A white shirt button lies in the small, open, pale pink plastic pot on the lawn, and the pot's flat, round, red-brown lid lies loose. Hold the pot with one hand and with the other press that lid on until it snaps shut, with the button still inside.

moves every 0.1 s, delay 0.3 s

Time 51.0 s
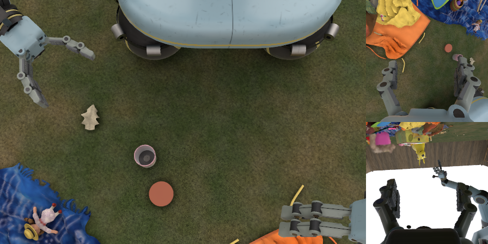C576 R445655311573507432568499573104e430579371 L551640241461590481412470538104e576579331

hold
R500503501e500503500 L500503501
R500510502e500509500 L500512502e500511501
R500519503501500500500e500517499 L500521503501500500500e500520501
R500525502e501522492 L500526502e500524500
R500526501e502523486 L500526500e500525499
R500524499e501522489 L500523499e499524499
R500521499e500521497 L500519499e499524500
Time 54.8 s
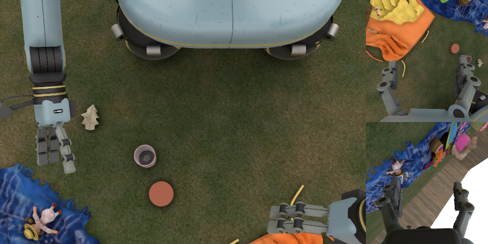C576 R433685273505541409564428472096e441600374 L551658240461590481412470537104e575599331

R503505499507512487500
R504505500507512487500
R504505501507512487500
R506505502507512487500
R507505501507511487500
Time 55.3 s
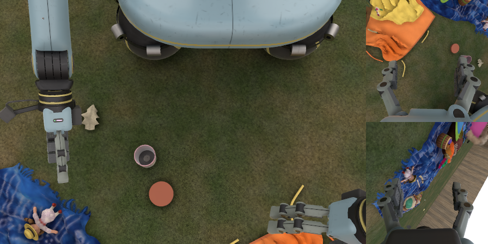C576 R434688272496552415536421450093e444600375 L551658240461590481412470537104e575599331

R508505502507511487497
R509505503507511486500
R512504504507511486500
R513504505507511486500
R514503505508511487500
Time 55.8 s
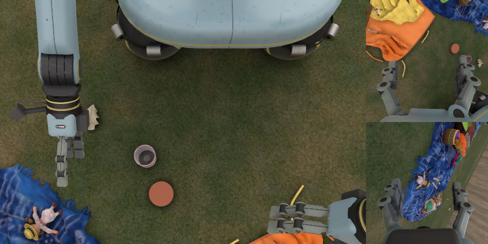C576 R437691273493565424505424435091e447601376 L551658240461590481412470537104e575599331

R514503505508511487500
R516502505508510486500
R517502506508510486497
R518502506508510486500
R519501507508510486500
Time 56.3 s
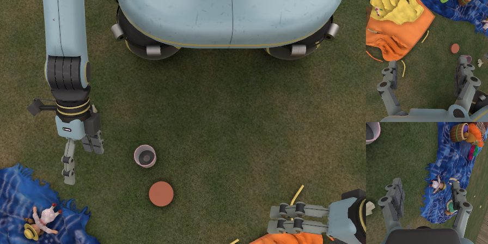C576 R445693276496576435472437428090e450601376 L551658240461590481412470537104e575599331

R521500507508510486500
R522500508509509486500
R523500507509509486500
R524499507510509486500
R525498508510508486497
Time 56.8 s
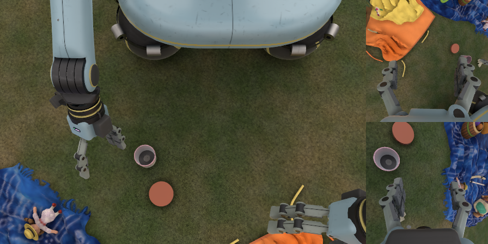C576 R455694280506585447445459428087e453602376 L551658240461590481412470537104e575599331

R527499508510508486500
R527504507510507486500
R525507505509506488500
R516505503506504493500
hold
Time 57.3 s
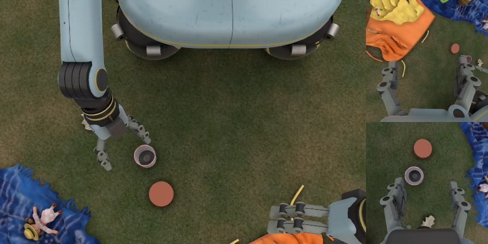C576 R469693284521590461426489433084e457602375 L551658240461590481412470537104e575599331

hold
hold
R500500500
R500502500500500500495
R502514499
R504526497499500500490
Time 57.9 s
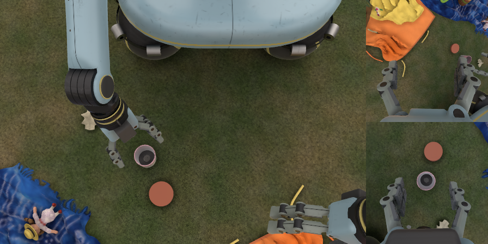C576 R474695285527590467423500437084e459603372 L551658240461590481412470537104e575599331

R504529497
R503525497500500500485
R503519497
R502514498
R501507500
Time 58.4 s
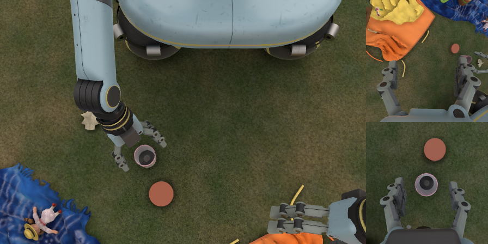C576 R476706284527590466423500437084e461604366 L551658240461590481412470537104e575599331

hold
hold
R500500500500500500476
hold
hold
hold
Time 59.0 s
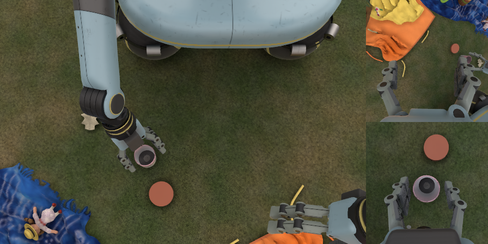C576 R476711283527590466423500436069e461604360 L551658240461590481412470537104e575599331

hold
hold
hold
R500499500500500500496
hold
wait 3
